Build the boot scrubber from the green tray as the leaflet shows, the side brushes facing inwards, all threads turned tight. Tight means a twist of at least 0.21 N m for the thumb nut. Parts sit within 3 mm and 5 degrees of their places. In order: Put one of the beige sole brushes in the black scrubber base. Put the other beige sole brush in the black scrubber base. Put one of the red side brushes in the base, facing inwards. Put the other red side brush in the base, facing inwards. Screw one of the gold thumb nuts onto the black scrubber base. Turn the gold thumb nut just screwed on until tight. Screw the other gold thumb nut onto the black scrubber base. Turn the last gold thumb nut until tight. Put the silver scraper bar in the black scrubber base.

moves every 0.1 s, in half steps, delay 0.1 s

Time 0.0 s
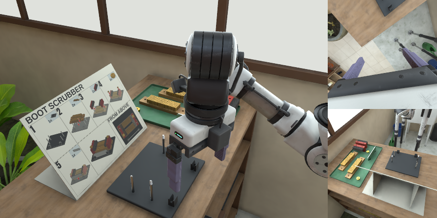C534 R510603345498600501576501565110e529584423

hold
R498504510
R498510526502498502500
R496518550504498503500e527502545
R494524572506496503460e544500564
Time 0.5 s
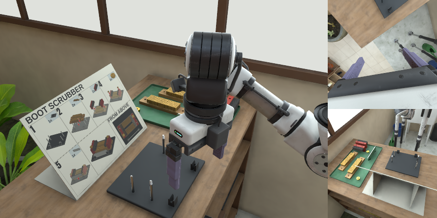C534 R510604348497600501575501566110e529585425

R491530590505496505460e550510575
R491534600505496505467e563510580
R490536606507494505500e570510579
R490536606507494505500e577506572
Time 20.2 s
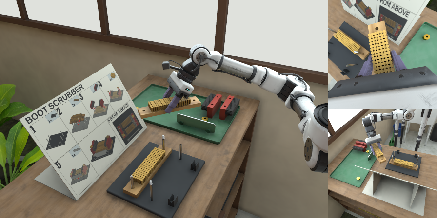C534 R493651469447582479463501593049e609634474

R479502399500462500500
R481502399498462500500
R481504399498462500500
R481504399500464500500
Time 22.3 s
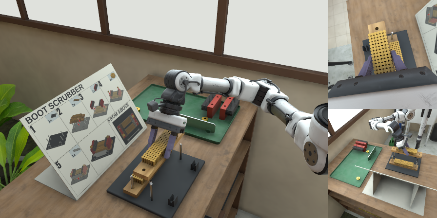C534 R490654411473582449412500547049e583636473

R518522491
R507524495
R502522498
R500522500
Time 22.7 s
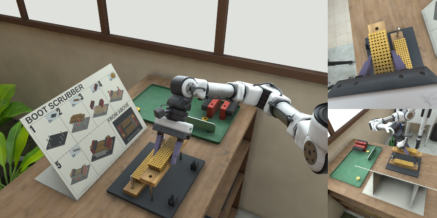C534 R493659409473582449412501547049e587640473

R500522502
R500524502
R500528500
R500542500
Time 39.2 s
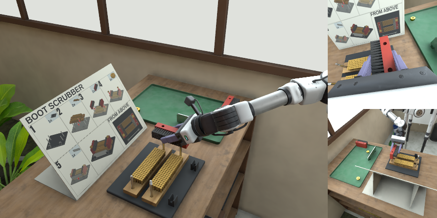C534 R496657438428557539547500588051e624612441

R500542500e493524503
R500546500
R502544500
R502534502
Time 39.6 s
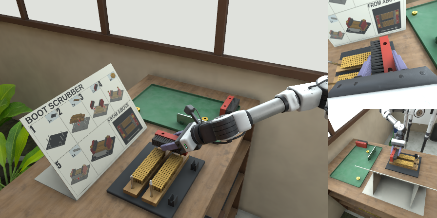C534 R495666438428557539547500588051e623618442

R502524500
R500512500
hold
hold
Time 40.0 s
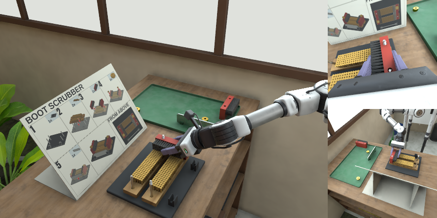C534 R496670438428557539547500588051e623622442

R500506500500502500510
hold
hold
hold
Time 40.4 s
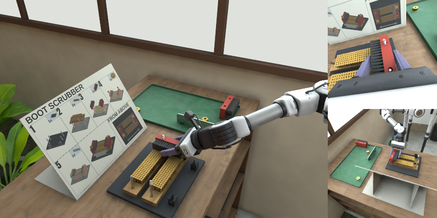C534 R496670438428558539548500588061e623622442

R500488500
R500472500e500474498
R505454505e511460496
R516434515500502500500e522450492
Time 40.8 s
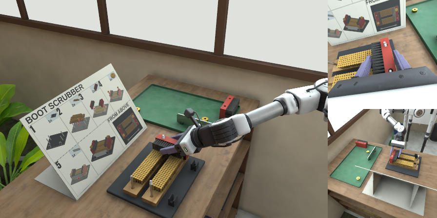C534 R496667438428558539548500588061e623620442

R528436529500510500500e528452489
R539454545500524500500e524468490
R546476552500534500504e517484493
R549488557500538500500e513492496
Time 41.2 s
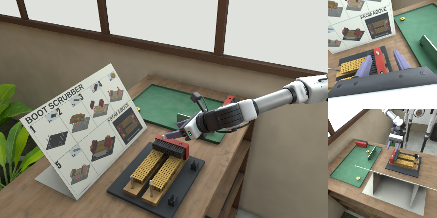C534 R502656445433558547558500582061e628611440

R553494558500540500500e513498498
R553500556500540500500e513496498
R553504556500538500500e507496497
R553506556502538500500e506498499
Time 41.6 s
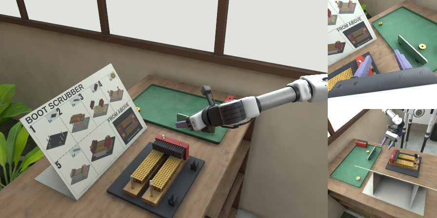C534 R513655457449558564578500562065e630610439

R555506556502538500500
R554508554500538500500
R554510554500538500500
R554512552500538500500
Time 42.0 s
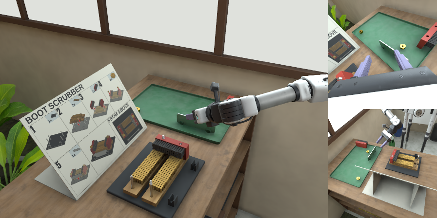C534 R525656469468557576592501538065e632611439

R554512552500538500500e494500501
R554512552500538500500
R554512552500540500500
R554514550500540500500
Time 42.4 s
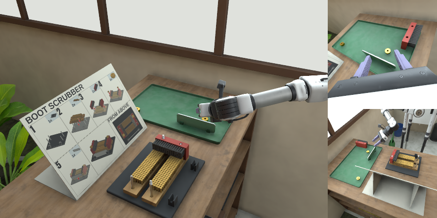C534 R536659480490557581599501512065e631612439

R554516550500538500500
R554516550500538500500
R553514548500538500500
R553514546500538498500e485502504
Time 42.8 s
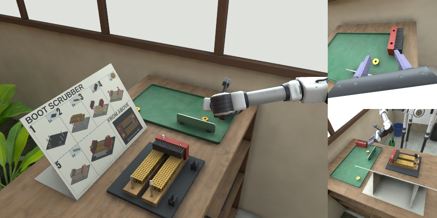C534 R548662491513557581599501483065e629615440

R551514545500536500500e482480501
R548512543500532500500e482480501
R537510533500526500500
R527508523500520500500
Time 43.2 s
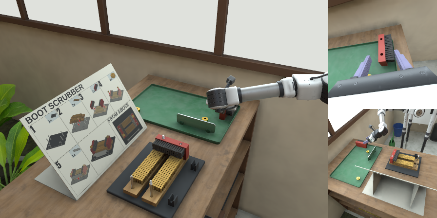C534 R558665500533557575591500459065e626613441

R516504513500512500500
hold
hold
hold
R505508509
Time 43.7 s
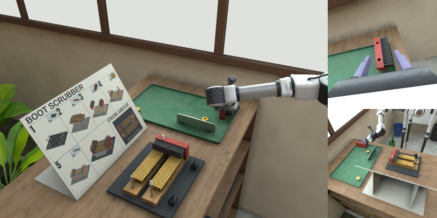C534 R561666502539557572588500453065e625614441

R509518518
R514528525
R515532529
R517532529
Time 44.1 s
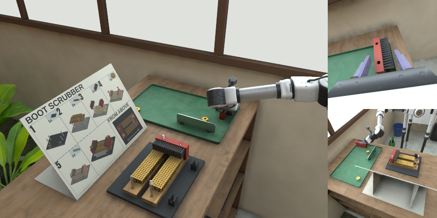C534 R563670506539557572588500453065e625616441

R515530529
R512526522
R509518516
R505508509500500500500
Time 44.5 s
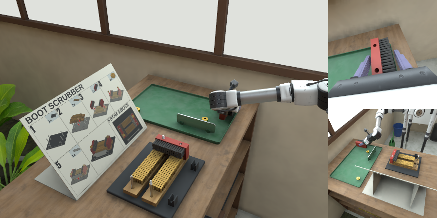C534 R566676511539557572588500453065e626619441

hold
hold
R500500500500500500460
R500500500500500500460
R500500500500500500460
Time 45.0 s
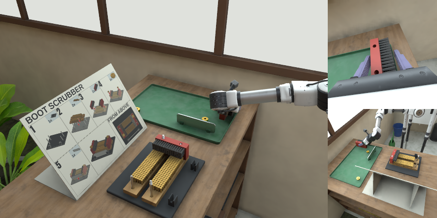C534 R566677512539557572588500453065e626620441

hold
R500500500500500500460
R500500500500500500490
R500500500500500500490
R500500500500500500490
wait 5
R497484495
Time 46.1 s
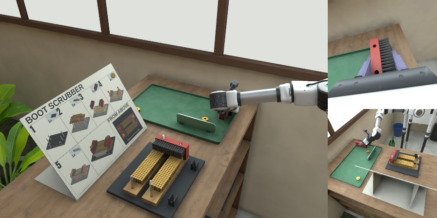C534 R566677512539557572588500453051e626620442

R490466486500498500500
R473446469500490500500
R456440450500478500500
R440442435500468500500
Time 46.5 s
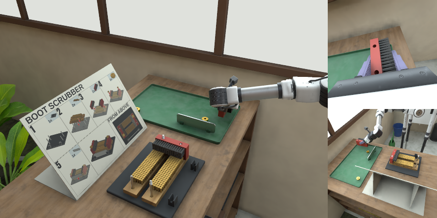C534 R562669508535558574590500457051e627616441

R434450426500464500500
R428458421500462500500
R427464418500462500500
R425466416500460500500
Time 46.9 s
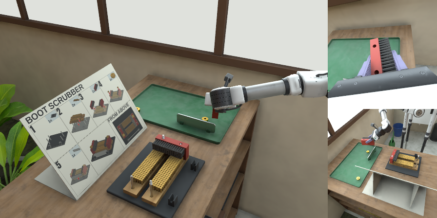C534 R548659492514557581598500482051e629609439

R423468416500460500500e489472496
R423470414500460500500
R423472414500460500500
R424476412500460500500
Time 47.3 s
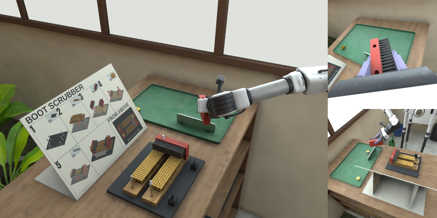C534 R532652474491557581599500511051e627604439

R424476412500462500500
R424478410500460500500
R424480410500460500500e467488501
R424480410500460500500e464488500
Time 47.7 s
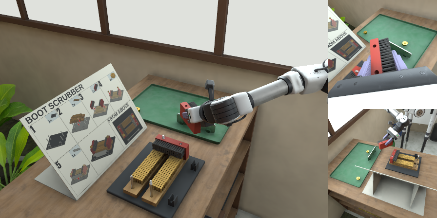C534 R516647455468557575592500539051e621602439

R424482408498460500500e461494501
R425486406498460500500e453496500
R425488406500462500500e451498502
R425490406500460500500e449500499
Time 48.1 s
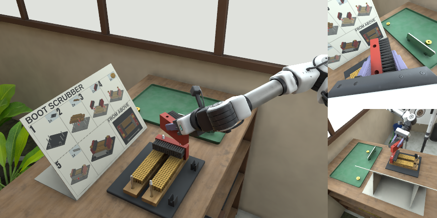C534 R500644435448558563577500564051e612600439

R427496406500460500500e449504499
R432504413500464502500e449508499
R440512423500468502500
R458520446500474500500
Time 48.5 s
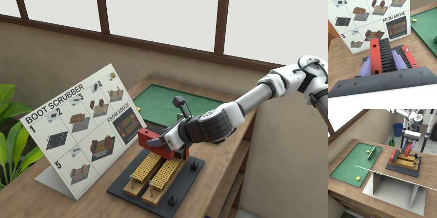C534 R485644416433558547557500582051e601600439

R477524470500482500500
R492516488
R498506498
hold
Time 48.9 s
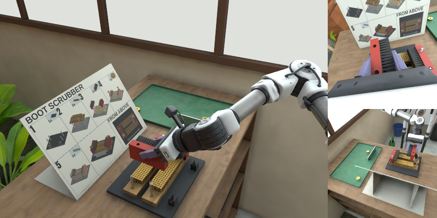C534 R481648410428558539548500588051e596604439

hold
hold
R492502486
R483504471
R476504459
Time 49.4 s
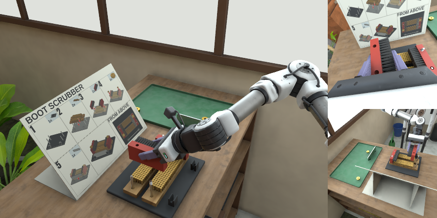C534 R480648408428558539548500588051e595604439

R477506457500498502500
R483514467
R489520480e475504494
R495522493
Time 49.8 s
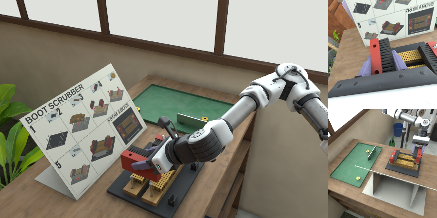C534 R476650401428557539547500588051e586605438

R498520498
R500522500
R500520500
R500520500
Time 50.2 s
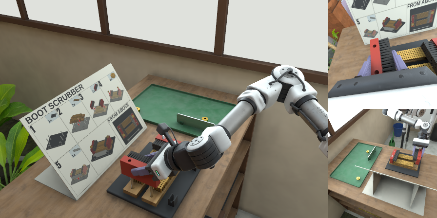C534 R475655400428557539547500588051e584607438

R502524500
R502534500
R500554500
R496558499502500500500
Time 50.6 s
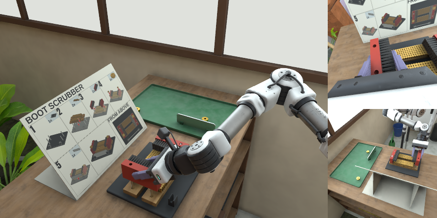C534 R476660400428557538547501588051e584610438

R500544500e492518501
R502532502e494512499
R500524500
R500512500
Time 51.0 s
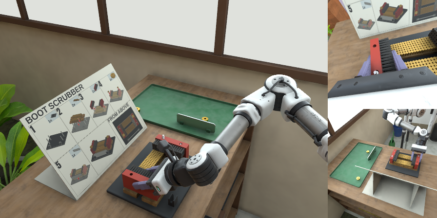C534 R475669400428557539547500588051e582615438

hold
hold
R500504502500500498510
hold
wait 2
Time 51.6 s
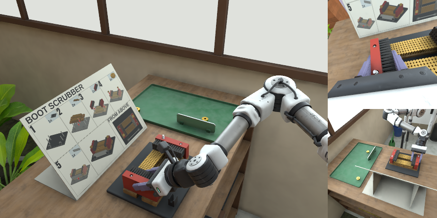C534 R475670400428557539547500588051e582616438

R500500500
hold
R500490500
R500474500
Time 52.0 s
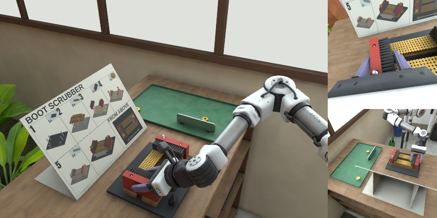C534 R475670400428558539547500588061e581616438

R508454503
R519436509
R531438518497492495500e560452506
R546458528494482487500
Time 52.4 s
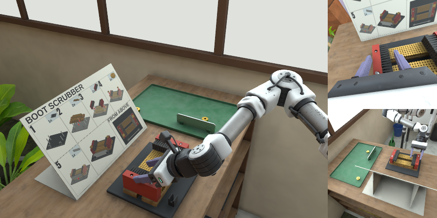C534 R478660402428558538547500588061e585611439

R559478532491474480481
R563490533492470476500
R563498533492470476500
R563502533494470477500
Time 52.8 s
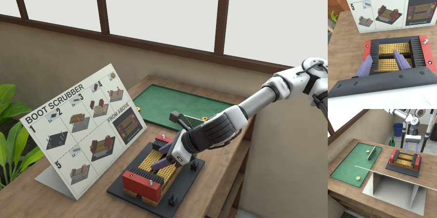C534 R490655408432570521529499596061e605602440

R565506533494470477500
R567508536496470477500
R567510536498472477500
R567510536500472476500
